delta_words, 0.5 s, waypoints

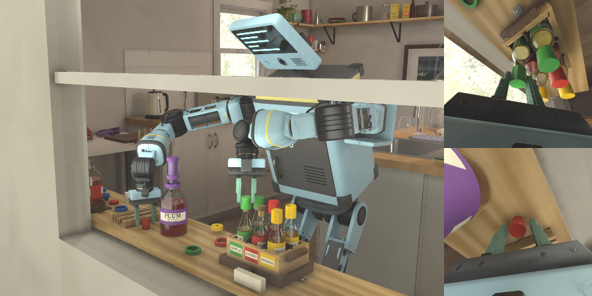R -281 571 1640, 1 100 0, -91 0 -41, 48. L 73 394 1337, -4 91 -40, 100 0 -9, 31. Base. Camera 599, 0 18 98, 100 0 0

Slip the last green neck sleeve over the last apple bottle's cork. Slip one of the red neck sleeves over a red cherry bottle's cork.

R right 0 tipaway 0 L down 13 tipaway 0 close 2 B500500500
